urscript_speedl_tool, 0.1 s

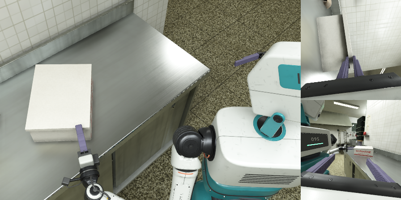R 485 897 820, -92 7 -40, -39 14 91, 128. L -187 1019 585, -31 -5 95, 0 -100 -6, 16. Camera 2042, 7 81 59, 100 -9 0

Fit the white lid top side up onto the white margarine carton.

speedl(in_tool([0.000, 0.000, 0.000, 0.00, 0.00, 0.00]), a=5) # right
rq_move(0) # right
speedl(in_tool([0.000, 0.000, 0.000, 0.04, -0.01, -0.01]), a=5) # left
rq_move(187) # left
